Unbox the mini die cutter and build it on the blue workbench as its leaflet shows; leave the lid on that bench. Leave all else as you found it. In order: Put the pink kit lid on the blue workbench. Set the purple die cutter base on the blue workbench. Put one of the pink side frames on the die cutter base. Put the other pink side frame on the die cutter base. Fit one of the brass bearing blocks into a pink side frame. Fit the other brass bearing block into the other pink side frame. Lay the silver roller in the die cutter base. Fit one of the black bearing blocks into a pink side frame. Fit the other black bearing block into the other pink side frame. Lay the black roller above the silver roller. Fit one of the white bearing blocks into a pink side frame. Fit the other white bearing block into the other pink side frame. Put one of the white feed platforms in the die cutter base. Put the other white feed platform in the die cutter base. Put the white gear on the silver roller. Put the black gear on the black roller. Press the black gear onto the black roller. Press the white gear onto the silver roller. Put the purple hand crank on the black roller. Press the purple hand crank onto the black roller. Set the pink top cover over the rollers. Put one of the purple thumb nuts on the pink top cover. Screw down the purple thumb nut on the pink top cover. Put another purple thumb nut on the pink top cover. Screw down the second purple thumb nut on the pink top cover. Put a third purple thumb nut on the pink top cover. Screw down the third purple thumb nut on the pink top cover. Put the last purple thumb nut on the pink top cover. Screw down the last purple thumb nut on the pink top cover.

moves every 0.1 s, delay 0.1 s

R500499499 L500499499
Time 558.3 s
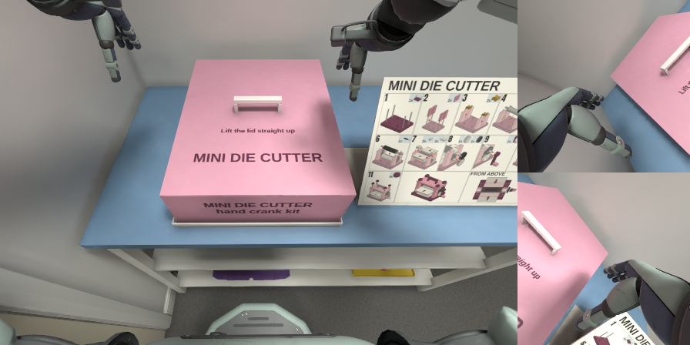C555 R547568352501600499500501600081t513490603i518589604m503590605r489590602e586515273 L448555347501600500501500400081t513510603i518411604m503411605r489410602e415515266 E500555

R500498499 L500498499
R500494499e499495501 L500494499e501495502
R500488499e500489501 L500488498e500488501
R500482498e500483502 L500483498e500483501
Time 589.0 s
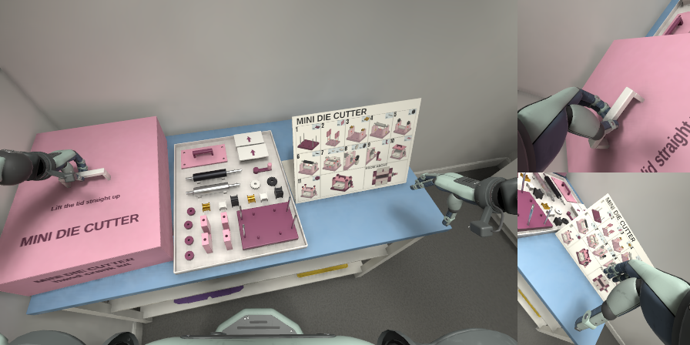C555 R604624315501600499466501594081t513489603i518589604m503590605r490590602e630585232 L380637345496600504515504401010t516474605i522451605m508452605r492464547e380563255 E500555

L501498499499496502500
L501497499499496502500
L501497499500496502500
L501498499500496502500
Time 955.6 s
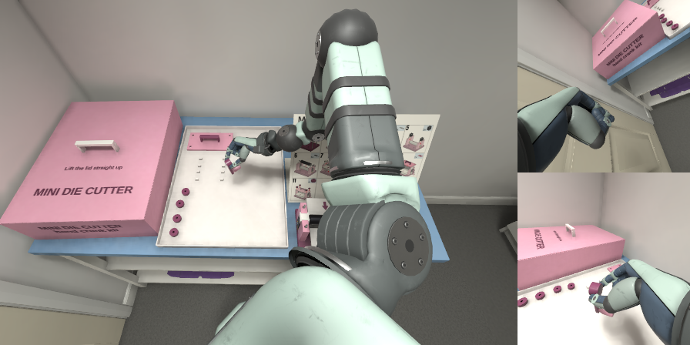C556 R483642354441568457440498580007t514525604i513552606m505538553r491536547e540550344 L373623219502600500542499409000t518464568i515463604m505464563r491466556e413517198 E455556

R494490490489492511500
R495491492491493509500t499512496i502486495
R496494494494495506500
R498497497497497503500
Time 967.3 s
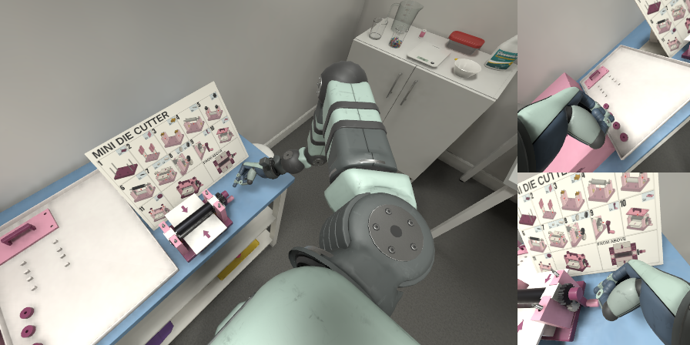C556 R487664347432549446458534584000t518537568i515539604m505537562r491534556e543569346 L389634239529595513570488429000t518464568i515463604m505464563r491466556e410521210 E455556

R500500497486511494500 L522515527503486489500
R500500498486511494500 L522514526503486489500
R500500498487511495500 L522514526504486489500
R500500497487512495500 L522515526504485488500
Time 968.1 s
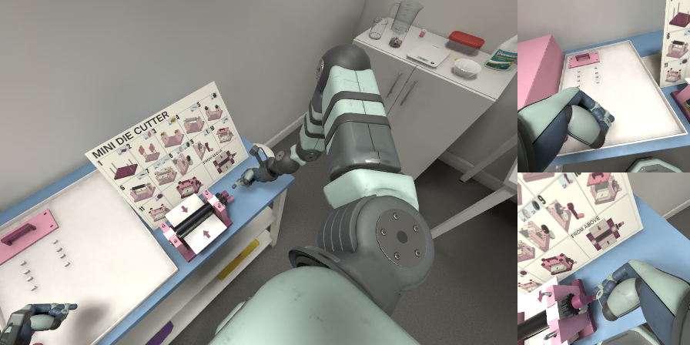C556 R486664346421541454494570571000t518537568i515539604m505537562r491534556e542562346 L409646264549579538585466461000t518464568i515463604m505464563r491466556e408533228 E455556

R500500498495504498500 L523515526504486489500e504519527
R500499498498502499500 L523515526504485489500e505519525
L522515526504485489500e505520523
L523515526504486488500e506520522
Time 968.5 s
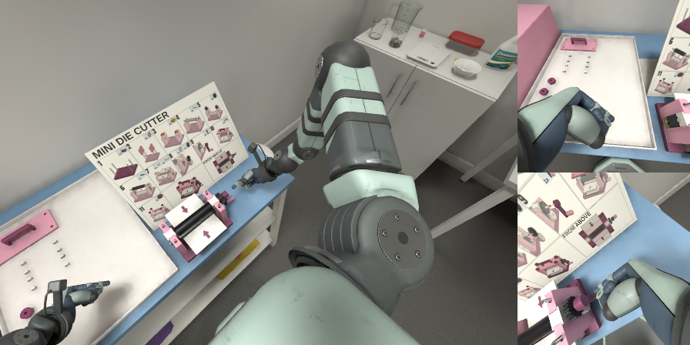C556 R486665346420539456500575566000t518537568i515539604m505537562r491534556e541561346 L419653276551568553585453478000t518464568i515463604m505464563r491466556e410541238 E455556

L523515526504486488500
L523515526504485489500
L523514526504485489500
L522514525504486489500
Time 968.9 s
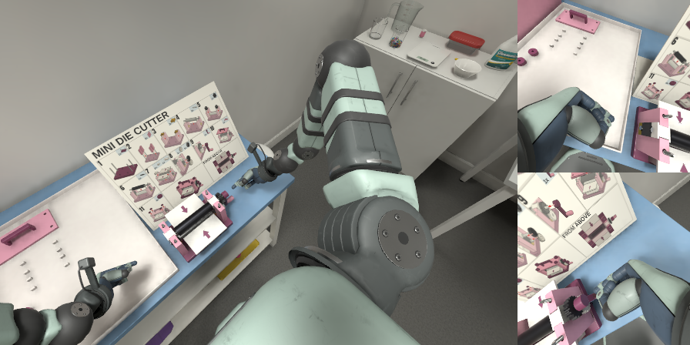C556 R486665346420540456500575566000t518537568i515539604m505537562r491534556e541561346 L429659288549555567579439492000t518464568i515463604m505464563r491466556e413550247 E455556

L519512521504488491500
L514509515503491493500
L508506509502494496500
L504502503
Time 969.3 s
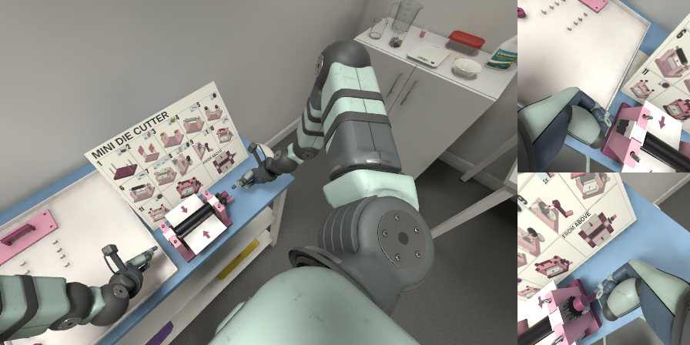C556 R486665346420540456500575566000t518537568i515539604m505537562r491534556e541561345 L436663297544546577571430502000t518464568i515463604m505464563r491466556e415557251 E455556

hold
hold
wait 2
L499500498
L498500497
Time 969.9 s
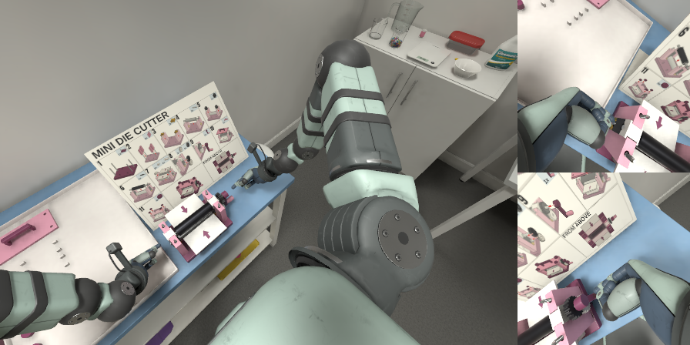C556 R486665346420540456500575567000t518537568i515539604m505537562r491534556e541561345 L437664298543546578571430502000t518464568i515463604m505464563r491466556e415557252 E455556

hold
hold
hold
R497499495 L504499502500500499500
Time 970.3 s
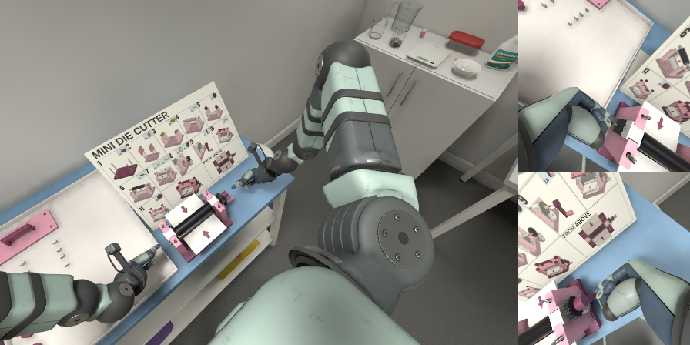C556 R486665346420540456500575567000t518537568i515539604m505537562r491534556e541561345 L436664297543546578571430502000t518464568i515463604m505464563r491466556e415558251 E455556

R493499490 L509499506500500498500
R491499488501500499500 L510500508500500498500
R491499489 L510500507
R494498494
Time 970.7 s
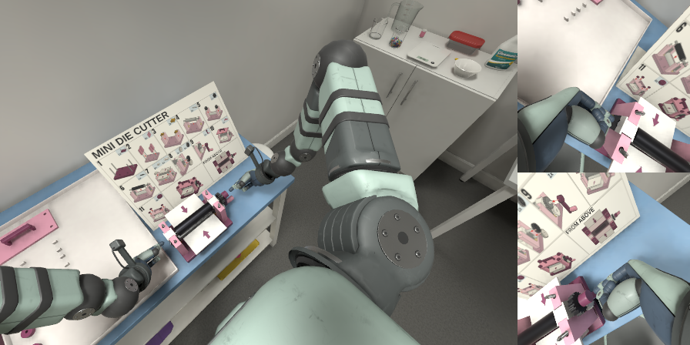C556 R483665342420541456501574567000t518537568i515539604m505537562r491534556e538561345 L440664300544545578569428502000t518464568i515463604m505464563r491466556e417558253 E455556

R498499497 L502499500
hold
hold
hold
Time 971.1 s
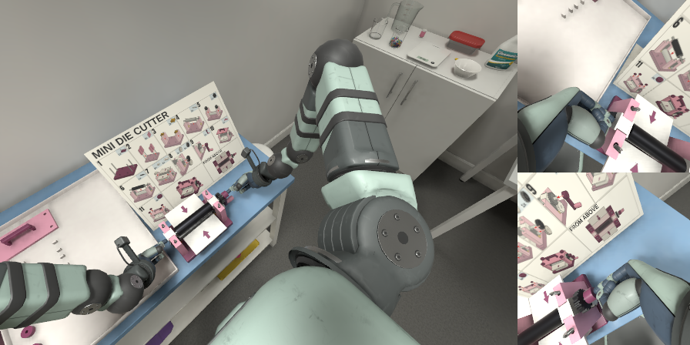C556 R482665341420541456501574567000t518537568i515539604m505537562r491534556e538561345 L441664301544545578569428502000t518464568i515463604m505464563r491466556e417558253 E455556

hold
hold
R499499498
hold
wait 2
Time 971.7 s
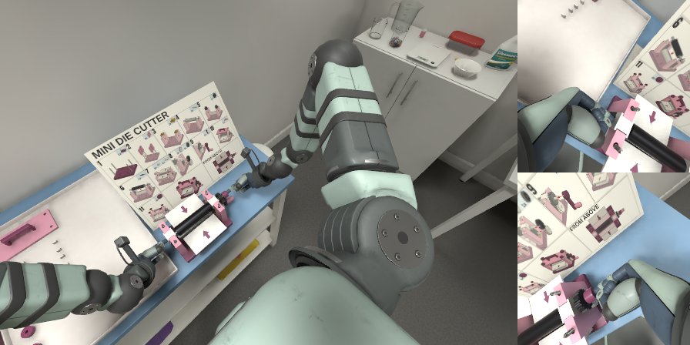C556 R482665341420541456501574567000t518537568i515539604m505537562r491534556e538561345 L441664301544545578569428502000t518464568i515463604m505464563r491466556e417558253 E455556

Ri499502501
R498498496 L502499501
R496498494 L504500503
R494499494 L505500504
R493499492 L507499505
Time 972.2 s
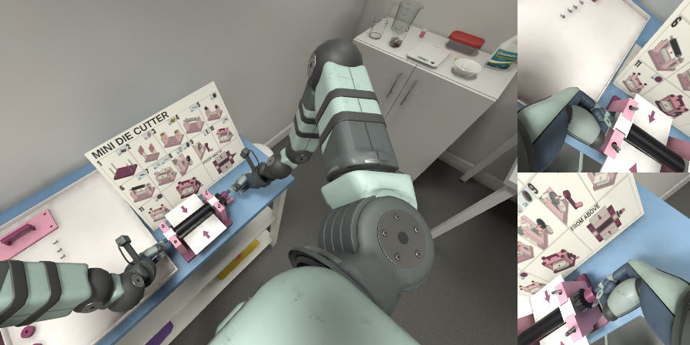C556 R481664341420541456501574567000t518537568i514542605m505537562r491534556e537561345 L441664302544545578570428502000t518464568i515463604m505464563r491466556e418558254 E455556

R491499490499499500500 L509499507i499498501
R489500489 L511500509501501498500i499497501
R487500488 L512501510i499497501
R487500487 L513501510i499497501
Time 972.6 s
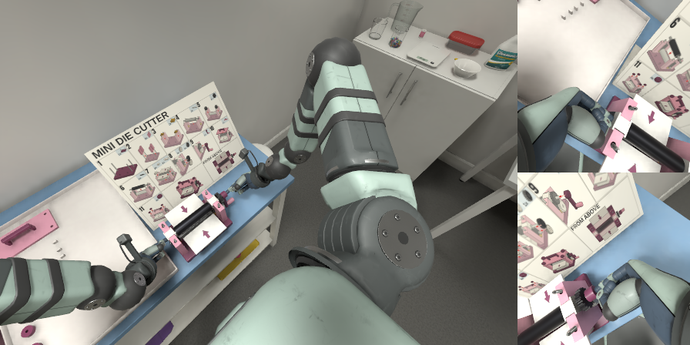C556 R481665341420542458503573568000t518537568i514543605m505537562r491534556e536560346 L441664303543546578570429503000t518463568i514460604m505464563r491466556e418558255 E455556

R486500487 L514501511
R486500486 Li499497501
Ri500497499 L514502512i500498500
Ri500497499 Li500501500
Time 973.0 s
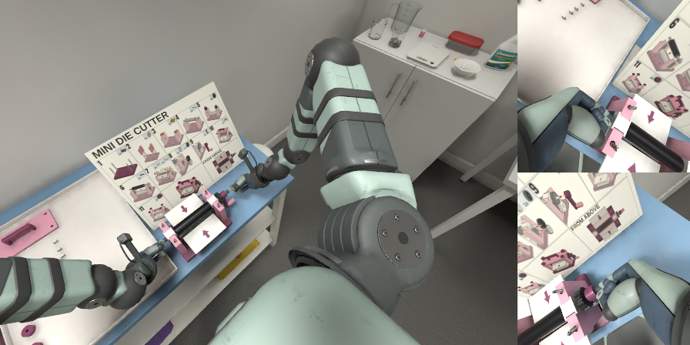C556 R480664341420543458503573568000t518537568i514544606m505537562r491534556e535560346 L441664303543546578570429503000t518463567i514457605m505464563r491466556e418558255 E455556

hold
Ri500496499
R487500488 L513501510
R490500490i501495499 L510501507
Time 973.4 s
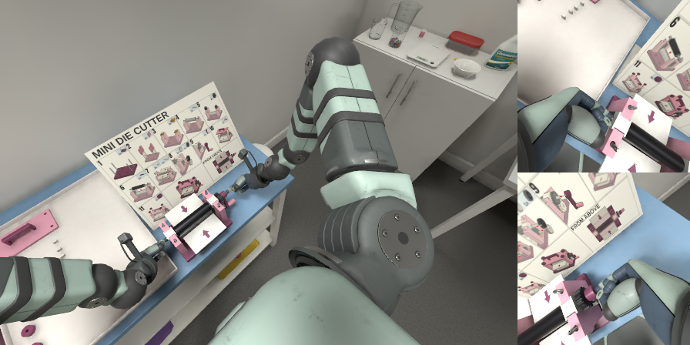C556 R481664341420543458503573568000t518537568i514544606m505537562r491534556e536560346 L441664303543546578570429503000t518463567i514457605m505464563r491466556e418558255 E455556

R493500493i501494498 L506501504
R495500496i501493498 L503501501i500502499
R499500499 L499500497i500502499
R505499503i501493498 L495500492i500502499
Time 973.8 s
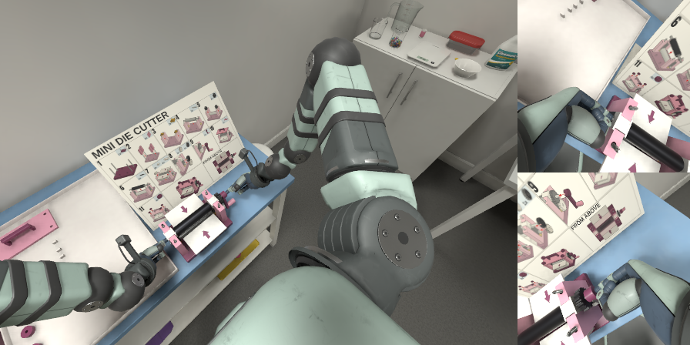C556 R481664341420541456501574567000t518537568i514540605m505537562r491534556e537560345 L441664301545545578569428502000t518463567i514458605m505464563r491466556e417558253 E455556

R511498509 L491500489i500503499
R515499512i500499500 L489499487i500502500
R514499511i499503501 L490499488
R508499506 L494499492i500499500
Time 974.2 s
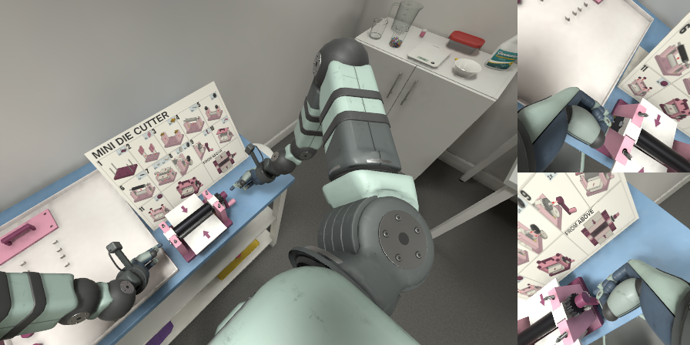C556 R486664345420541455501575567000t518537568i515537604m505537562r491534556e541560345 L437664297545544578569427502000t518463567i514460604m505464563r491466556e413558250 E455556

hold
Li500499500
hold
R500499499 E502500
E515498
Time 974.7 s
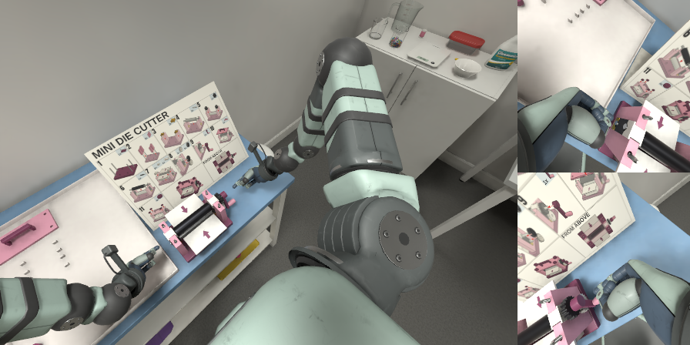C556 R487664346420541455501575567000t518537568i515538604m505537562r491534556e541560345 L436664297545544578569427502000t518463567i515459604m505464563r491466556e413558250 E455556

E538496
E568493
L500500499 E598490
E624487
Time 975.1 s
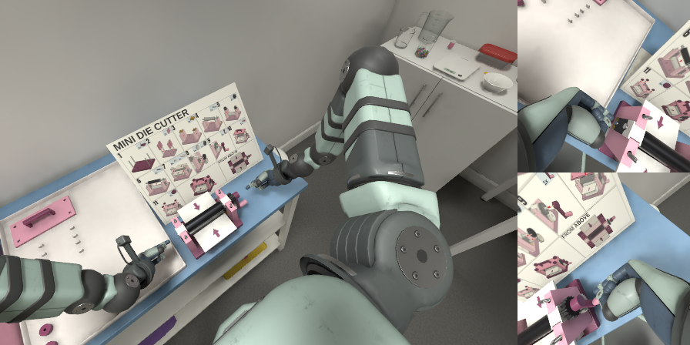C555 R508665347413541471513574565000t518537568i515538604m505537562r491534556e561560336 L449664308558544568568427489000t518463567i515459604m505464563r491466556e418558266 E465555

E645485
E659484
E666483
E665483
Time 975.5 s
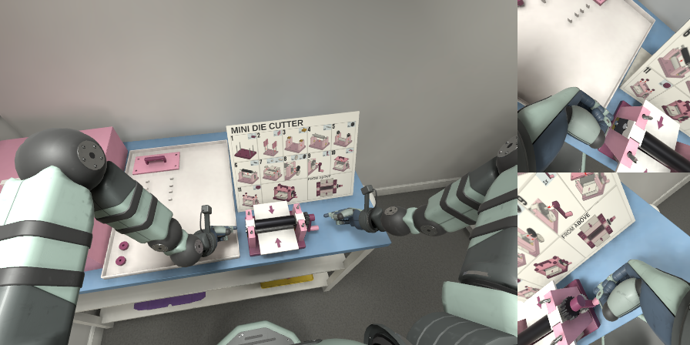C552 R574666322413541527549574546000t518537568i515538604m505537562r491534556e611562282 L504665324587544522549427452000t518463567i515459604m505464563r491466556e453559309 E501551

E657484
E641485
E618488
E590491
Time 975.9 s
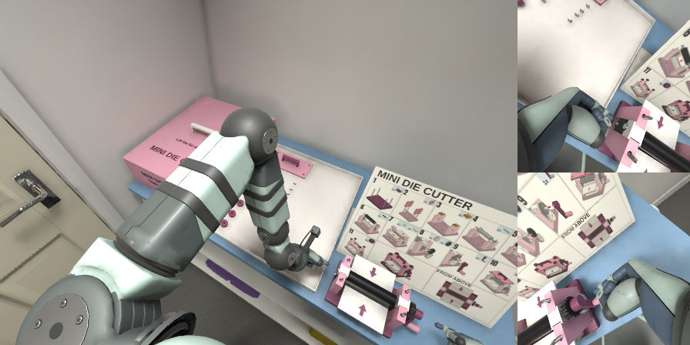C548 R615667258448541575566574506000t518537568i515538604m505537562r491534556e620563204 L561667303582544463509427432000t518463567i515459604m505464563r491466556e512561322 E539547

E558494
hold
hold
hold
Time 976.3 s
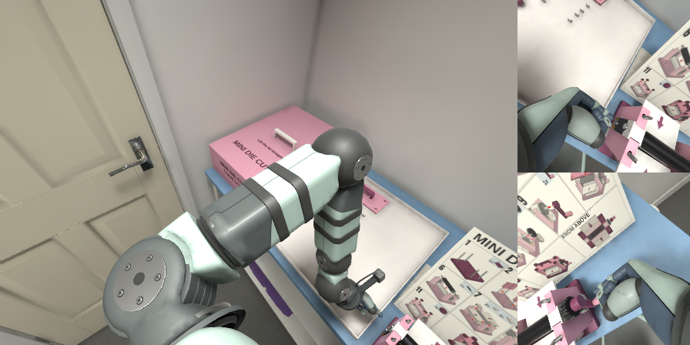C546 R619668229468541586566574489000t518537568i515538604m505537562r491534556e610564175 L578667286570544444491427432000t518463567i515459604m505464563r491466556e535561317 E554546

hold
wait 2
Li500502500
Lt499499503i500499501m500500501
Lt499502517i499485504m500499511
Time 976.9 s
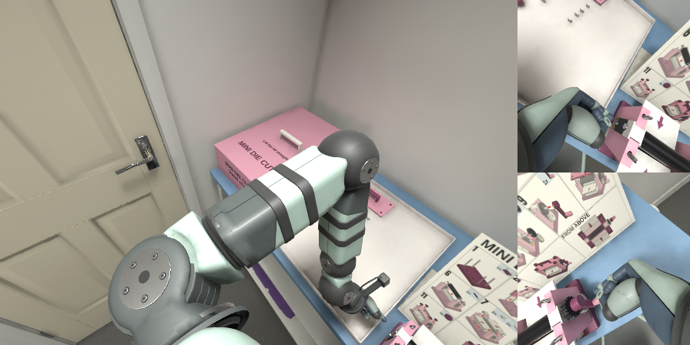C546 R619668228469541586566574488000t518537568i515538604m505537562r491534556e609564174 L579667286569544443491427432000t518463568i514460605m505464563r491466556e536561316 E554546

Lt497518533i500468503m499486530
Lt496538533i503462501m500460540
Lt496542520i505467498m501449530
Lt498533505i505476496m501463513
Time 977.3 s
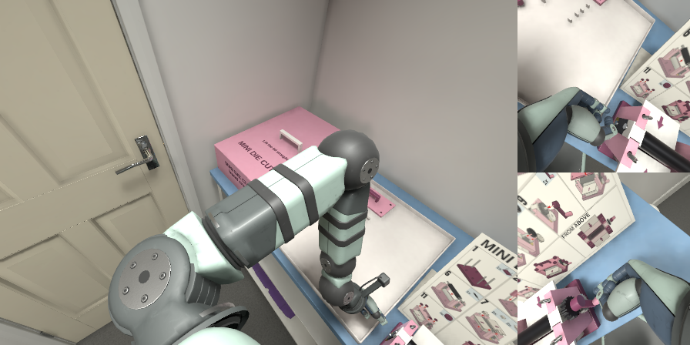C546 R619668228469541586566574489000t518537568i515538604m505537562r491534556e609564174 L579667286569544443491427432038t514486603i515428608m504442600r491466556e536561316 E554546

Lt499517498m501479501
Li502494498
hold
hold
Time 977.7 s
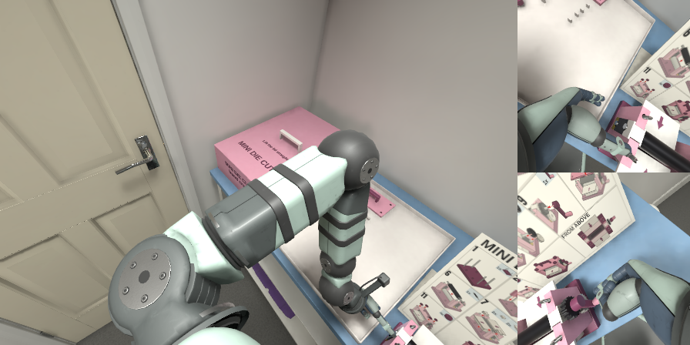C546 R619668228469541586566574489000t518537568i515538604m505537562r491534556e609564174 L579667286569544443491427432081t513510603i520412605m505411605r491466556e536561316 E554546

Lt500501500
R499498499500499499500 L497498503501500500500t500492502i500503501m500503500
R500495497499496497500 L492493511503501501500t500488502i500506501m500506500
R502491494497492494500 L486486522507503502500t500485501i500509500m500509500
R503487492495489491500 L481480532510504503500t500488500i500509499m500511500
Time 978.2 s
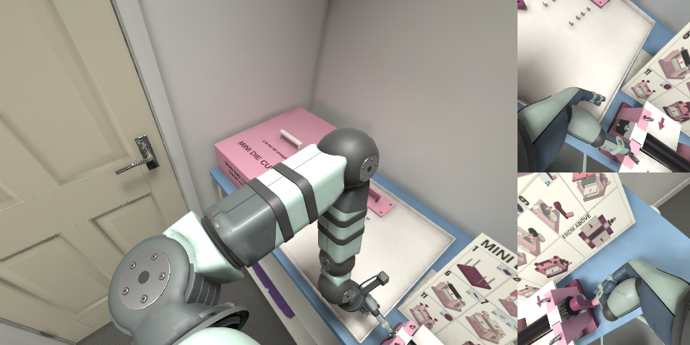C546 R619667227467542584568572491000t518537568i515538604m505537562r491534556e609561175 L576666289568547444490430430073t513502605i520418606m505415605r491466556e534557318 E554546

R503484490494487489500 L478477537511504504500t500490500m500511500
R503484490494485488500 L476475540512505504500t500491500i500505499m500511500e482466502
R504484489495485488500 L475475541513505505500t500491500i500507500m500511500e480467501
R504484489495486488500 L476475540513505505500i500510500m500512500e478469502
